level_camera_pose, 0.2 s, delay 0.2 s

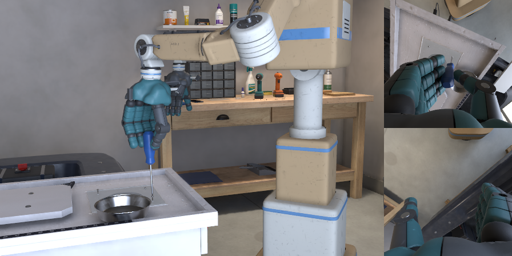R -62 227 2004, 0 100 0, -47 0 -89, 156, tips 0 -96 181, 43 93 184, 14 93 184, -14 93 184, -43 93 184. L -128 229 1218, -5 100 5, 63 8 -77, 19, tips 0 27 179, 43 -18 184, 14 -18 183, -14 -19 184, -43 -18 183. Camera 415, 0 16 99, 100 2 0
R484557751500600500453500411156t500500500i500500500m500500500r500500500l500500500 L468557555495600505563508423019t500500500i500500500m500500500r500500500l500500500

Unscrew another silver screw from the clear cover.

L470557554501600508480508402005t500479492i500510496m500510497r500510497l500510497
